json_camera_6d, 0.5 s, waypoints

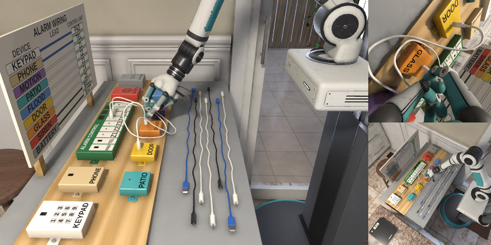R -121 -27 993, -57 82 6, -82 -57 -2, 15, tips 0 32 88, 7 -2 144, -1 -8 126, -3 6 143, 17 5 105. Base. Camera 1377, -1 -87 -49
{"arm": {"position": [-0.121, -0.027, 0.993], "rotation": [-0.022, 0.061, -0.998, -0.821, -0.571, -0.016], "gripper": 0.015, "thumb": [0.000, 0.032, 0.088], "index": [0.007, -0.002, 0.144], "middle": [-0.001, -0.008, 0.126], "ring": [-0.003, 0.006, 0.143], "little": [0.017, 0.005, 0.105]}, "base": [0.000, 0.000, 0.000]}

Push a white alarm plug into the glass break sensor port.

{"arm": {"position": [-0.117, -0.014, 1.001], "rotation": [-0.026, 0.063, -0.998, -0.824, -0.566, -0.015], "gripper": 0.020, "thumb": [0.000, 0.028, 0.100], "index": [-0.009, 0.003, 0.132], "middle": [-0.010, -0.014, 0.112], "ring": [0.006, -0.007, 0.131], "little": [0.020, 0.007, 0.094]}, "base": [0.000, 0.000, 0.000]}
